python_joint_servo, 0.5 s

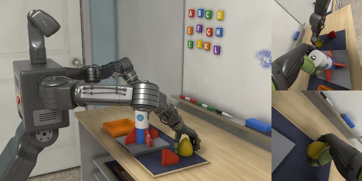R joints 95 44 -121 90 -124 38 -116, 584 -234 28, 0 0 -100, 99 11 0, 74, tips 15 3 125, 21 91 125, 4 91 125, -13 91 121, -28 93 108. L joints 77 18 -69 102 66 -76 24, 458 -64 186, 0 1 -100, -57 82 0, 59, tips 15 -11 125, 21 -86 126, 4 -84 125, -13 -79 121, -28 -81 109. Torso joints 426. Base. Camera -184 -1321 643, 42 87 -25, 90 -44 -1
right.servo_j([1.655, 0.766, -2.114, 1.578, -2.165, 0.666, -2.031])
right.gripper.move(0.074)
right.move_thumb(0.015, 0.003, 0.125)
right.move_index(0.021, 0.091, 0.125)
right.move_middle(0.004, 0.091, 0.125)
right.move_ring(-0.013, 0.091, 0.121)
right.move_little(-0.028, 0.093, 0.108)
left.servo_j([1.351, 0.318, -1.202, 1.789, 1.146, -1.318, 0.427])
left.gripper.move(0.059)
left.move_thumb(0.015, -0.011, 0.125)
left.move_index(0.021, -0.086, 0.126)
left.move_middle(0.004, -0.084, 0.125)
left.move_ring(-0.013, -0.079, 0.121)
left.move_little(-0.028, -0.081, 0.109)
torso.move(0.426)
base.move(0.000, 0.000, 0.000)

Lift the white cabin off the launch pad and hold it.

right.servo_j([1.766, 0.785, -2.136, 1.625, -2.061, 0.707, -2.089])
right.move_thumb(0.015, 0.002, 0.125)
left.servo_j([1.490, 0.279, -1.110, 1.734, 1.276, -1.434, 0.421])
left.gripper.move(0.044)
left.move_thumb(0.015, -0.024, 0.123)
left.move_index(0.020, -0.077, 0.126)
left.move_middle(0.004, -0.077, 0.124)
torso.move(0.425)
